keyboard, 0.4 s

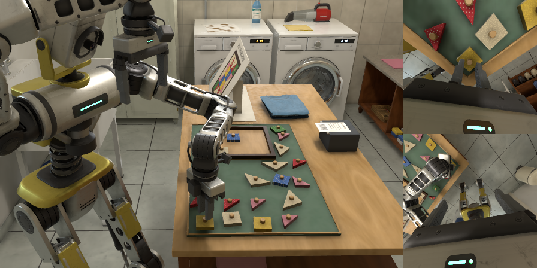R -123 305 770, 0 100 0, -56 0 -83, 110. L 6 689 825, 0 100 1, 57 1 -82, 25. Base. Camera 743, 0 48 88, 100 1 0

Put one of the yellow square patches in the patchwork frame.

L> a1 f16
